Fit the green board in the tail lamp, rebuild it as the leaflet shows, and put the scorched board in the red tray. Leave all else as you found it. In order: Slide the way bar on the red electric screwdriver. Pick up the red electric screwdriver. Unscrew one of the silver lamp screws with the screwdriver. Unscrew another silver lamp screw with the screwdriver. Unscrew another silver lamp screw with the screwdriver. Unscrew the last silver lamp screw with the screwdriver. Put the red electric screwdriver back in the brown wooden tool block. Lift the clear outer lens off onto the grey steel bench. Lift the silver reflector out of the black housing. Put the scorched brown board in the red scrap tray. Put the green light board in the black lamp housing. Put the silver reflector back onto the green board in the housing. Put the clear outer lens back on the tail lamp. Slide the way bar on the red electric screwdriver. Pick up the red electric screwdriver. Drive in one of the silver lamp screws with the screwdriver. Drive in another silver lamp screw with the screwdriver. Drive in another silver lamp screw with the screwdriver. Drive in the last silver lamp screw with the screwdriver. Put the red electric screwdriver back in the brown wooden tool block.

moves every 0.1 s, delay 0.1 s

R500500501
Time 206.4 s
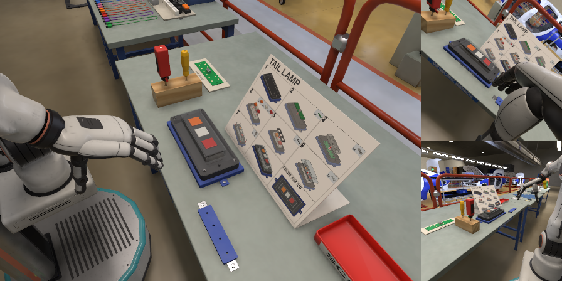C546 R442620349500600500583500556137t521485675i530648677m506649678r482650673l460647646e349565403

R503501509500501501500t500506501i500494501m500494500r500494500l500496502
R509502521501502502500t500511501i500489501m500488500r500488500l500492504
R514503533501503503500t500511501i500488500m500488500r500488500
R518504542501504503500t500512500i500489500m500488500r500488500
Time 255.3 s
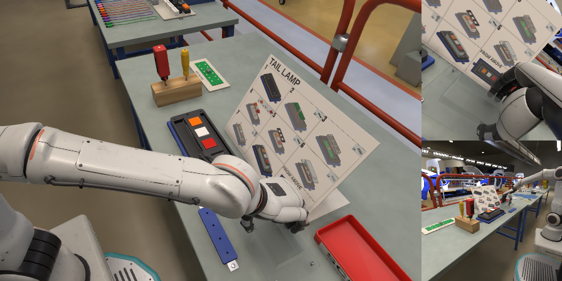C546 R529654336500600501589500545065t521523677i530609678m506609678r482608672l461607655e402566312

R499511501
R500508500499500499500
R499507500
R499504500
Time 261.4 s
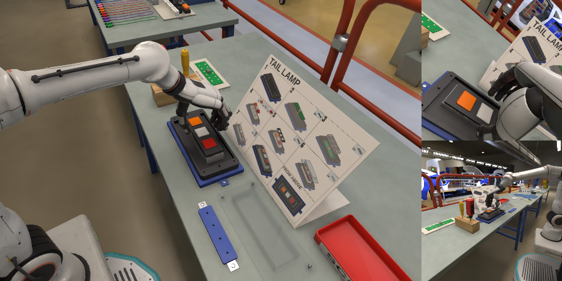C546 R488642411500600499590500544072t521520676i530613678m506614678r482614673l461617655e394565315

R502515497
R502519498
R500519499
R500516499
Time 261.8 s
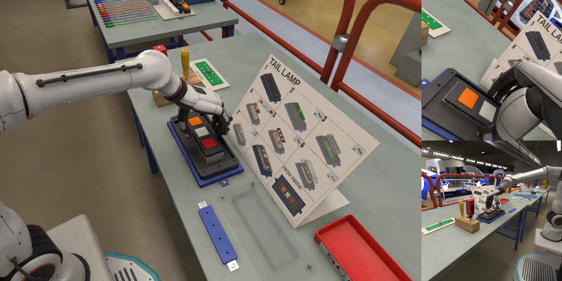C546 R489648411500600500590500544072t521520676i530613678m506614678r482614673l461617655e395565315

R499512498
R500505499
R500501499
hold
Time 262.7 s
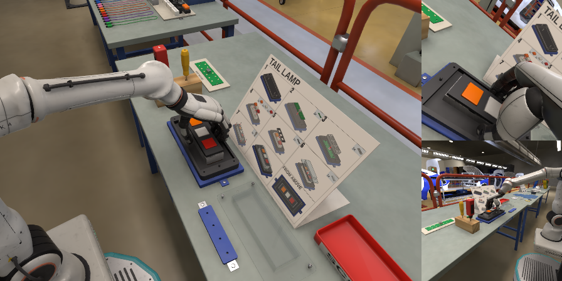C546 R489654411500600500590500544064t521524676i530609678m506609678r482609673l461614655e396565316

Rt500503500i500495500m500495500r500495500l500497500
Rt500503500i500495500m500495500r500495500l500496500
Rt500499500i500499500m500495500r500495500
Rt500503500i500498500m500499500r500495500l500494500
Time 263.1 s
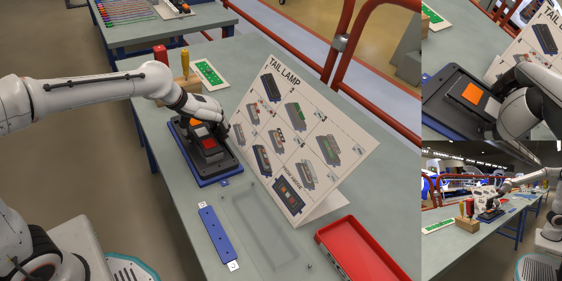C546 R489654411500600500590500544056t522526677i530604678m506603678r482603673l461611655e396565316

Rt500511499i500494499m500498499r500498500l500492500
Rt501519497i500490498m500496498r501497499
Rt501520496i500490498m500495498
Rt501521496i499488498m500493498l500498500
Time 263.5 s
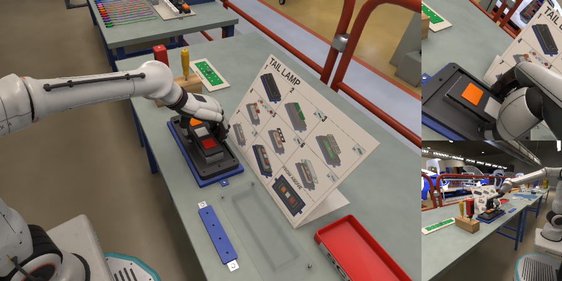C546 R489654411500600500590500544054t521528677i530602678m506602678r482601673l461602655e396565316

Rl500497500
hold
hold
R500498499
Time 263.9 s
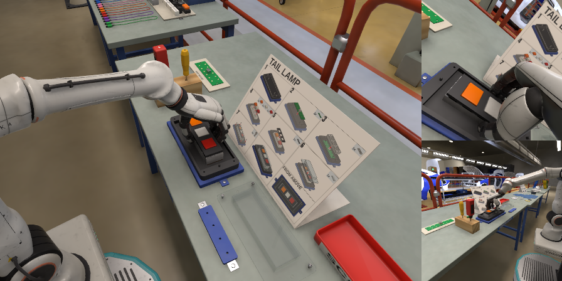C546 R489654411500600500590500544053t521528677i529602678m506602678r482601673l460599655e396565316

R500497499500499500500
R499494499
R499491499
R499489499
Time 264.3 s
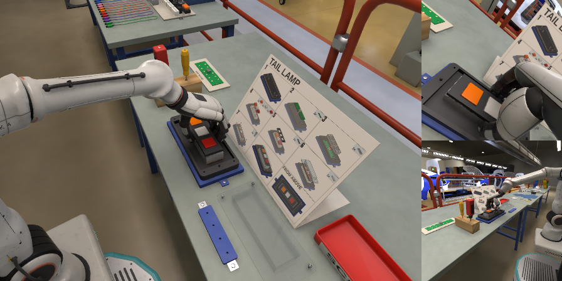C546 R489652411500600500589500545053t522528677i529602678m506602678r482601673l461599655e395565316

R500490499
R500493499
hold
hold
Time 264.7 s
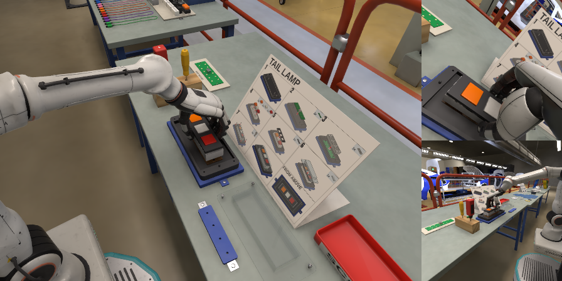C546 R489649411500600500589500545053t522528677i529602678m506602678r482601673l461599655e395565315

hold
R499494499
R500486500
R500471500
R500457501500499500500
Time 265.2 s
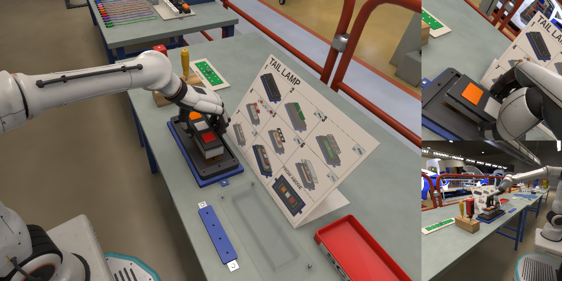C546 R489646411500600500589500545053t522528677i529602678m506602678r482601673l461599655e395565315

R499449504500498500500
R499447508500497500500
R499450513500495500500
R498453520500493501500
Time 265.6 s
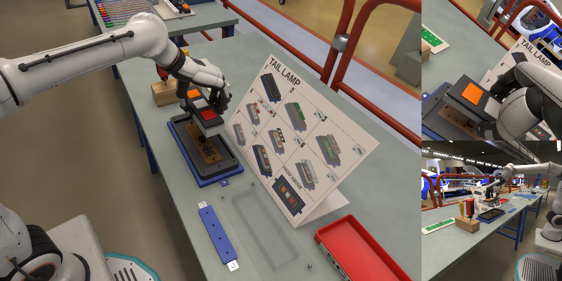C546 R488624414501600500588499548053t522528677i529602678m506602678r482601673l461599655e394565314

R497463531500490501500
R497473541500487500500
R498486548500484500500
R502495550501483500500
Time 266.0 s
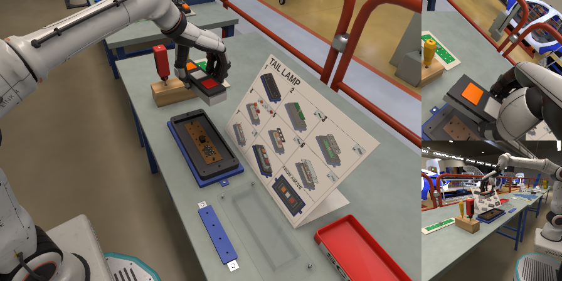C546 R487609429500600500578500562053t522528677i529602678m506602678r482601673l461599655e401566323

R510501548501483501500
R517500544502483501500
R523501535502485500500
R526500527502487500500
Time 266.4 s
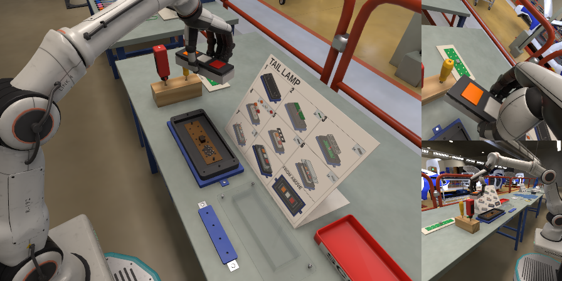C546 R491609450499600499559501581053t522528677i529602678m506602678r482601673l461599655e414573340

R527502523502488500500
R527510520502489500500
R526517518502490500500
R524524516501492500500
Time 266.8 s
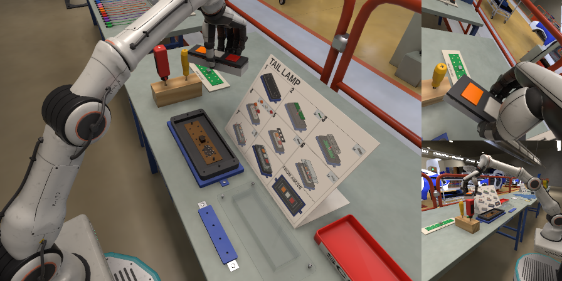C546 R503612460500600499543501590053t522528677i529602678m506602678r482601673l461599655e429586355

R521535513501493500500
R516545510501494500500t499521496i500488498m501494499r499498500
R512549507501496500500
R508550504501498500500
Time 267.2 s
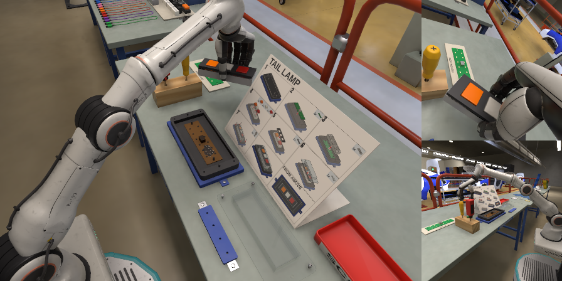C546 R511629467500600499533501594053t522528677i530602678m506602678r482601673l461599655e439598362

R505551502501498500500
R502547500
R501537499
R500524498
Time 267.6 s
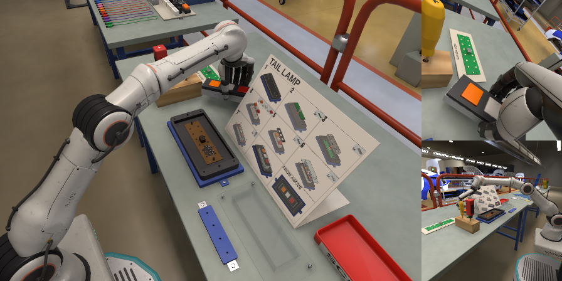C546 R513651468499600499530501595053t521528677i530602678m506602678r481601673l461599655e438596360

R500510498
R499501498
hold
hold
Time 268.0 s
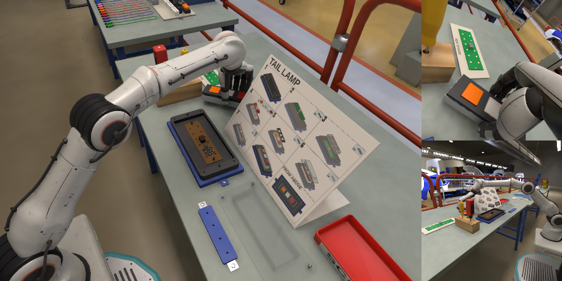C546 R513656468499600500530500595053t521528677i530602678m506602678r481601673l461599655e438595360

hold
R501504498
R501510498501501500500
R501512498
R500508499
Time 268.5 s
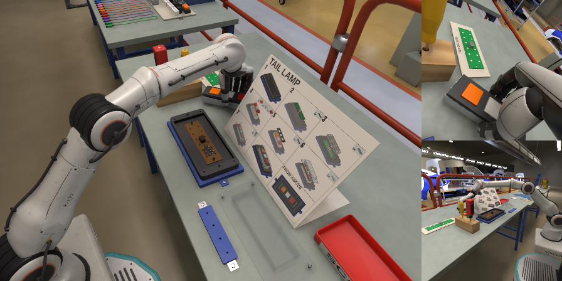C546 R513659468499600500531500595053t521528677i530602678m506602678r481601673l461599655e437595359

R500503499
Rr501497499
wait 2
Rt500511498i500494499m500497499r500499500
Rt499500500i499500500m500499500r499500500
Rt500499500i500501500m500501500r500501500l500501500
R499501498t500499500i500502500m500502500r500502500l500502500
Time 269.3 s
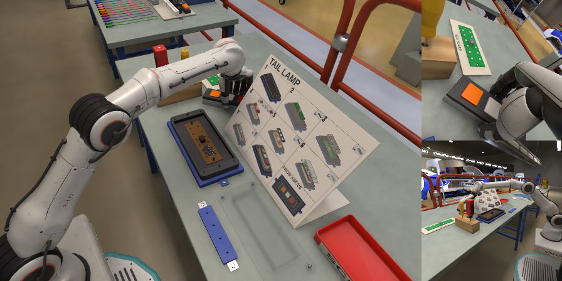C546 R514660468500600501531499595055t521526677i529603679m506602678r482601673l461599655e437595359

Rt500499500i500502500m500503500r500503500l500503500
Rt500498500i500503500m500503500r500503500l500504500
R500499499t500493500i500509500m500508500r500510500l500512500
Rm500508500r500510500l500514500
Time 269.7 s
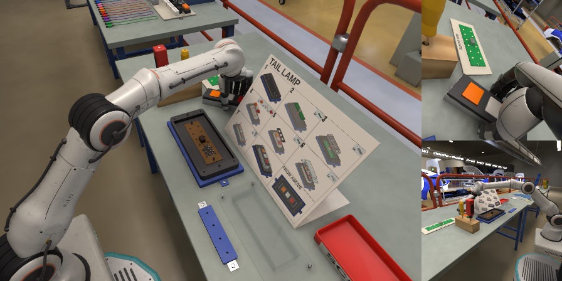C546 R513661468499600501531500595061t521525677i529606679m506606678r482605673l461603655e437594359

Rt500496500l500511499
hold
Rr501500500
hold
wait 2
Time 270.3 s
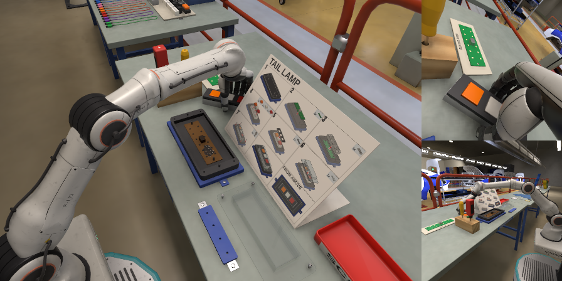C546 R513661468499600501531500595073t521519677i530613679m506613678r482614673l461617655e437595359

R500491499
R500483499
R499475498
R497473497500501500500t500503500i500496500m500496500r500497500l500495500
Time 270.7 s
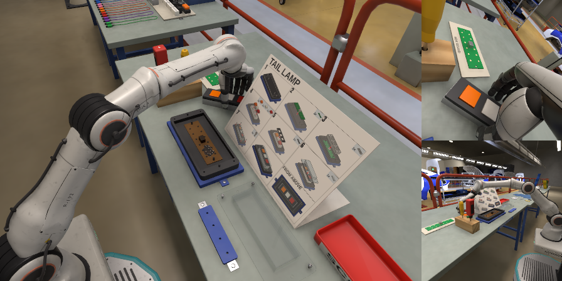C546 R514657468500600501531499595073t521519677i530613679m506613678r483614673l461617655e437594359

R489471491500505500500t500509500i500491500m500491500r500491500l500490500
R477473483500509500500t500512500i500487500m500487500r500488500l500486500
R469482475500513499500t500511500i500486500m500487500r500488500l500486500
R467495471499515499500t500510500i500487499m500487499r500487500l500489500
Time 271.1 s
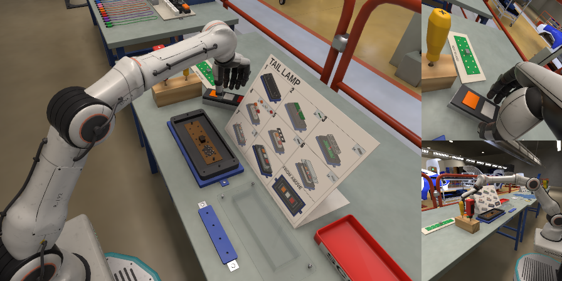C546 R507645463500600501541499591052t521529677i530602679m506602679r483603673l461604655e431587355

R467501467499515500500t500510500i500493499m500494499r500494500l500495500
R470501464499516501500t500500499m500499499r500495500l500497500
R475501461499517501500t500505498i500495499m500498499
R479501458498517500500t500503500i500499500m500498500
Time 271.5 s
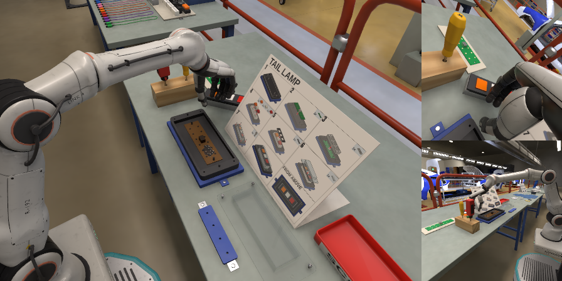C546 R494646448500600502562499578036t521537676i529593678m506594677r483594673l461596655e415573340

R484501456498516500500t500505500m499500500
R489501454498516500500t501510498i500497499m500499500
R494501451498517501500t500501501i500500501m500500501
R499501450498517501500t500502500i500499500m500499500
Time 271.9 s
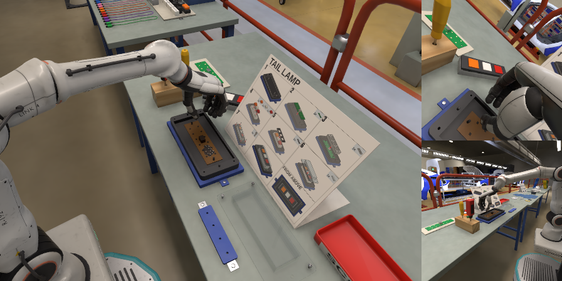C546 R488646429501600502580498560024t522545675i529589677m506592677r483593673l461595655e402567325

R502501457498514501500t499495502i500502501
R502501466498511500500t500498500
R502501479498507500500
Rm500500501
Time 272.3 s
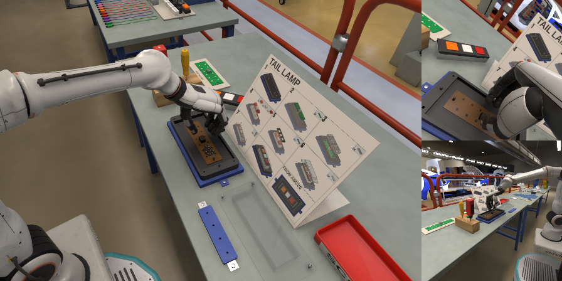C546 R488647412501600502590499543028t521542676i529591678m505591677r483593673l461595655e395565315

hold
hold
R500508499498500501500
R500517499
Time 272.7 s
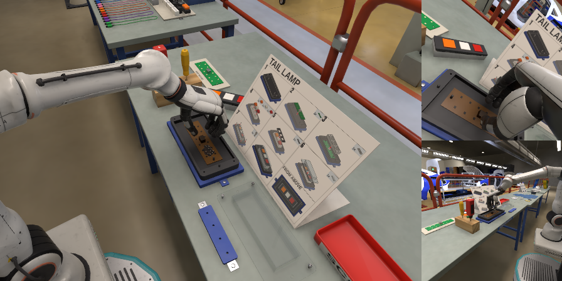C546 R489647411500600500591500542029t522542676i529591678m505592678r483593673l461595655e395565315

R500519499
R499514499500499500500
R499507499
hold
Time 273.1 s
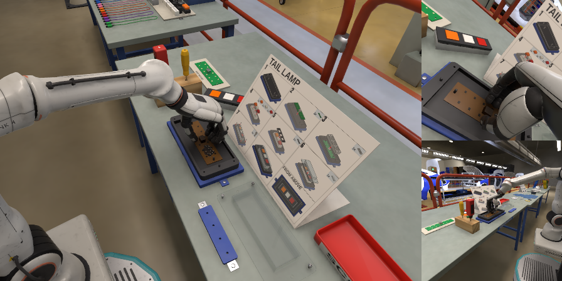C546 R488655411499600499591501542029t522542676i529591678m505592678r483593673l461595655e396565317

R500499499
Rt500502501i500497500m500496500r500497500l500497500
Rt500504501i500495500m500494500r500494500l500495500
Rt500504500i500494500m500494500
Rt500506500i500494500m500494500r500494500l500495500
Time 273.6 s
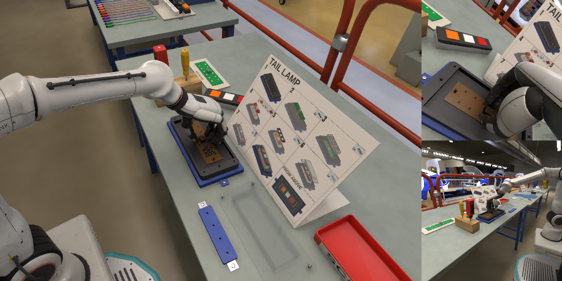C546 R489655411499600499591501542024t522543677i529588678m505588678r483590673l461592655e396565317

Rt500506500i500494500m500494500r500494500l500495500
Ri500494500m500494500r500494500
Rt500502499i500498499m500498499r500493500l500494500
Rt500506497i500497498l500493500
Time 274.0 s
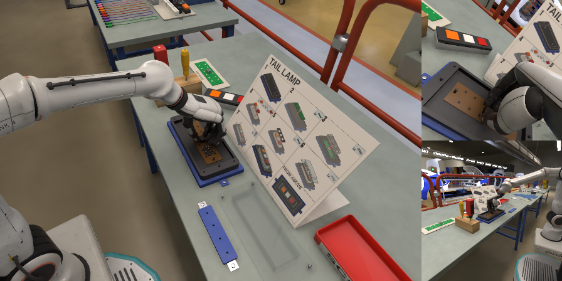C546 R489655411499600499591501542013t522548678i530582679m505582679r483582673l461586655e396565317

Rt501511497i500495498m500498498
Rt501512496i500494498m500497498
Rt501511497
Ri499493498m501495498r500499500
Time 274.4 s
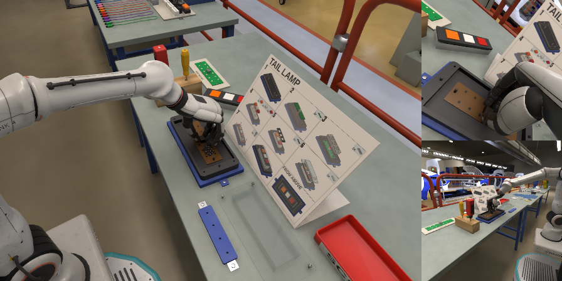C546 R489655411499600499591501542012t522550676i530582678m505582678r483577673l461580655e396565317

hold
hold
R500498499
R500497499
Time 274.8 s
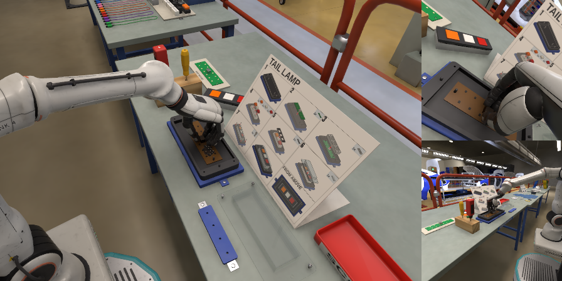C546 R489655411499600499591501542012t522550676i529582678m506582678r483576673l461579655e396565317

R500494499
R500491499
R500489500
R500489500
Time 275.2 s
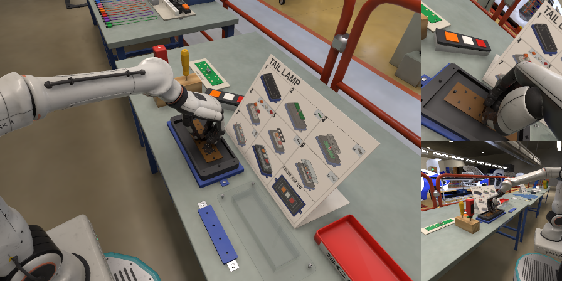C546 R489652411499600499591501542012t522550676i529582678m506582678r483576673l461579655e396565317

R499493499
hold
hold
hold
R500496499
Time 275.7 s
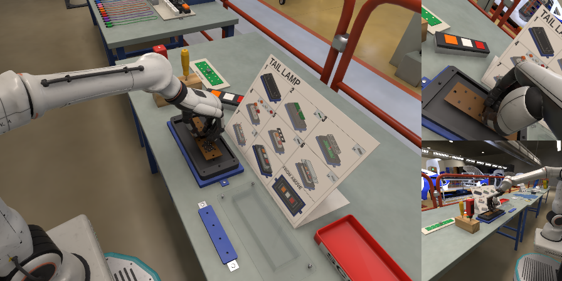C546 R488650411499600499591501542012t522550676i529582678m506582678r483576673l461579655e396565316

R500489499
R502473495
R504459488
R508459474
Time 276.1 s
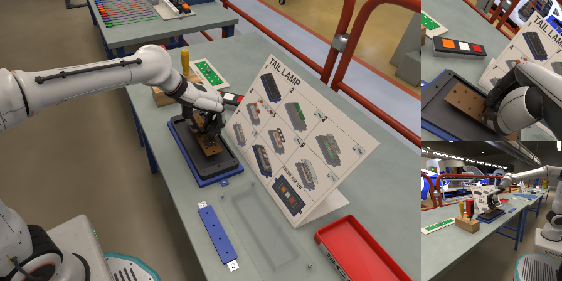C546 R489642410500600499591501542012t522550676i529582678m506582678r483576673l461579655e395565315

R512468461
R514482452
R516492448
R516499447
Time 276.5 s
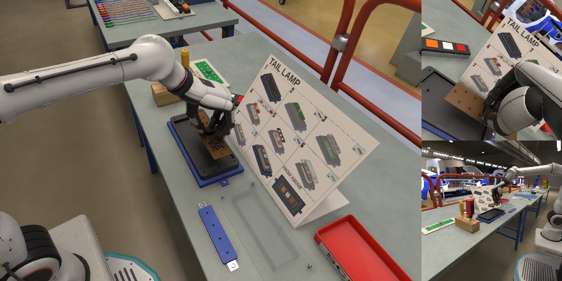C546 R494631393499600500590501543012t522550676i529582678m506582678r483576673l461579655e389565309

R517499446
R517499446
R517500447
R519499449
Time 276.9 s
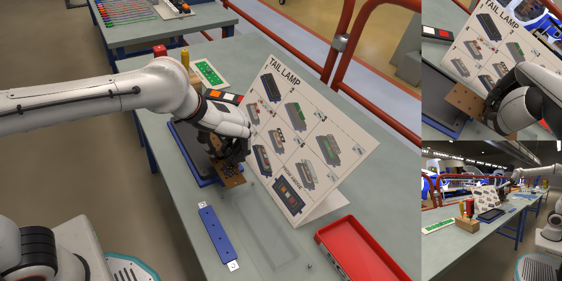C546 R502631369499600500590501543012t522550676i529582678m506582678r483576673l461579655e382566307

R523499450
R527500452
R531500453500500499500
R535500457
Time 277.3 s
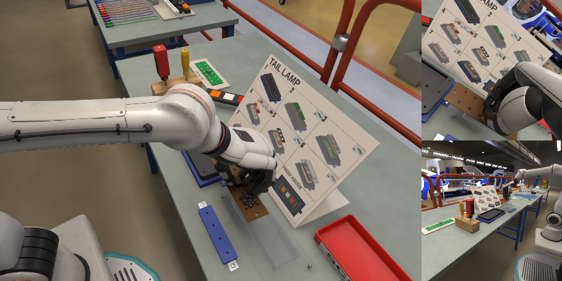C546 R513631348499600500590501543012t522550676i529582678m506582678r483576673l461579655e384565310

R538500460
R542501463
R544500467
R546500472
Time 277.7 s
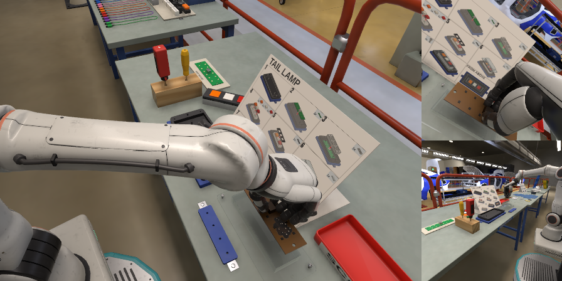C546 R531631331499600501590500543012t522550676i529582678m506582678r483576673l461579655e399565312

R547500475
R550500477
R551499480
R550500482
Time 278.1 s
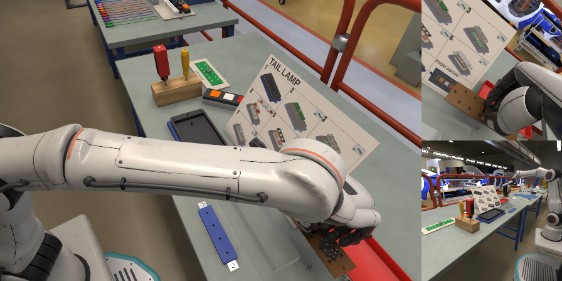C546 R553631320499600500590501543012t522550676i529582678m506582678r483576673l461579655e421570309

R550500481500500498500
R546503482
R543505484
R539516486
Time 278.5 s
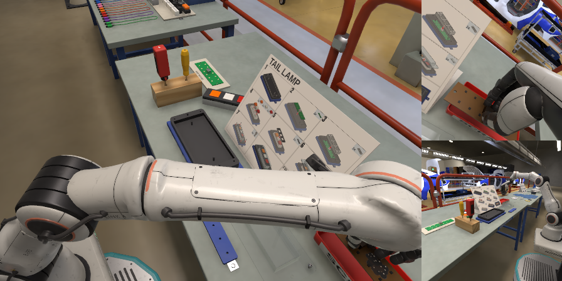C546 R574632313499600500590501544012t522550676i529582678m506582678r483576673l461579655e444582305

R534531488
R523538492
R511535496
R503522500
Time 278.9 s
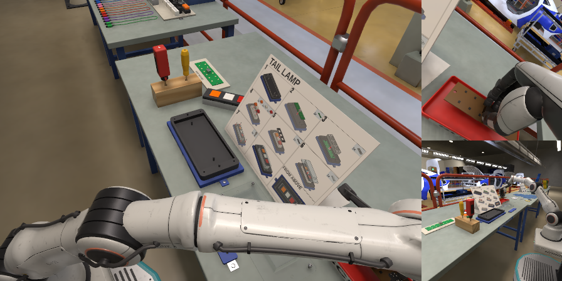C546 R587645308499600501590501544012t522550676i529582678m506582678r483576673l461579655e459597302

R500509502
hold
hold
hold
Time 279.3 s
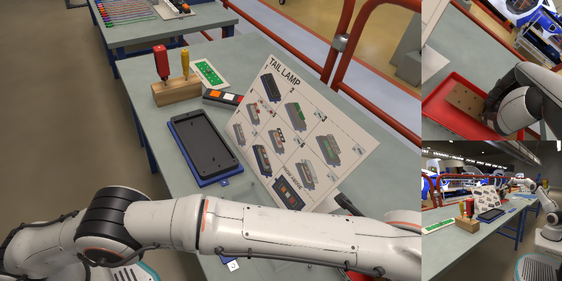C546 R588650308500600500590500543012t522550676i529582678m506582678r483576673l461579655e459596302

hold
hold
R498498502
R497497502
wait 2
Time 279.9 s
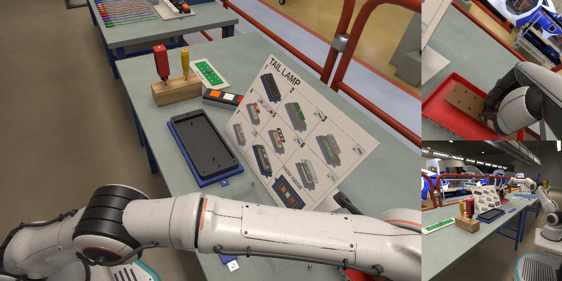C546 R588649308500600500590500543012t522550676i529582678m506582678r483576673l461579655e458596302

hold
R499509499501500499500t500510497i500492497m500496498
R499518498
R499522498
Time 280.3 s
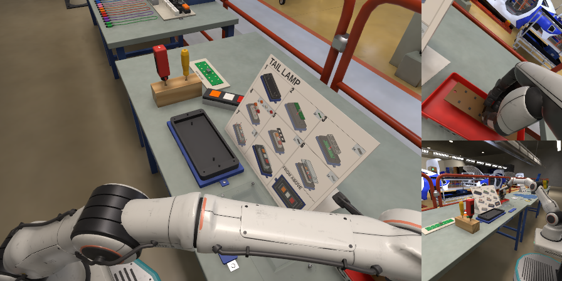C546 R588651308501600501590499543012t522549676i529582678m506582678r483576673l461579655e458595302

R500519499500499499500
R499516499
R498511499
R498504500
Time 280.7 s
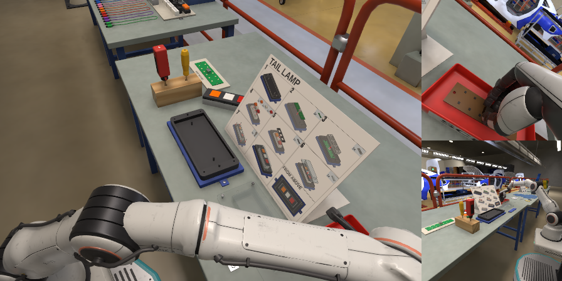C546 R588660307501600501590498544012t521549676i530581678m506582678r483576673l461579655e458595302

R499504500
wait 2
Rt500505499i500497499m500498500
Rt501500500i500500501m500499500
Rt500499500i500501500m500501500r500501500l500501500
Rt500498500i500501500m500502500r500502500l500502500
Rt500497500i500502499m500503499r500503500l500503500
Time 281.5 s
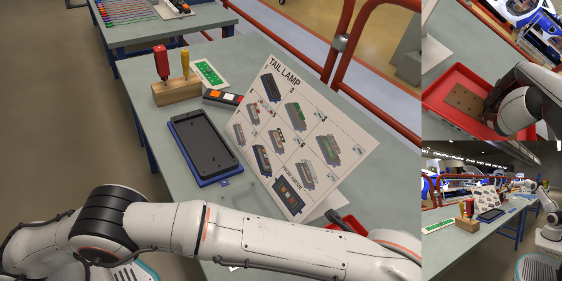C546 R588660307502600501590498544013t522549676i530583678m506583678r483577673l461580655e458595302

Rt500496500i500503499m500503499r500504500l500504500
Rt500495501i500504500m500503500
Rt500494501i500502500
Rt500494501
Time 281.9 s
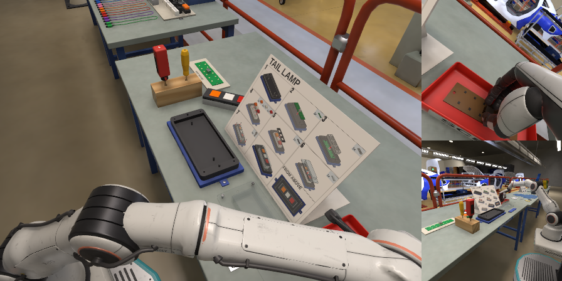C546 R588661307502600501590498544018t522548675i530587678m506586677r483581673l461584655e458595302

Rt500493501
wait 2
Rt499494502m500502501
R498499500
R498492500
R499483500
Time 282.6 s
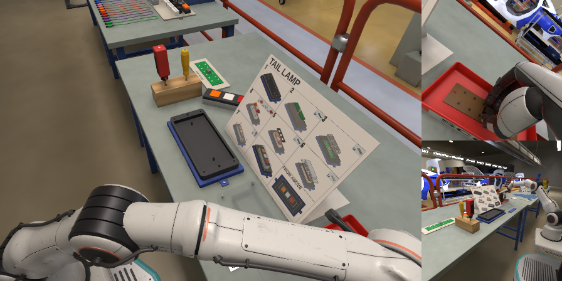C546 R588660307501600501590498544022t521543676i530586678m506587678r483581673l461584655e458595302

R499473500500500501500t500503500i500501501r500504500l500504500
R487473499t500501499i500505500m500504499r500511500l500511500
R467478500r500511500
R452480500m500503500
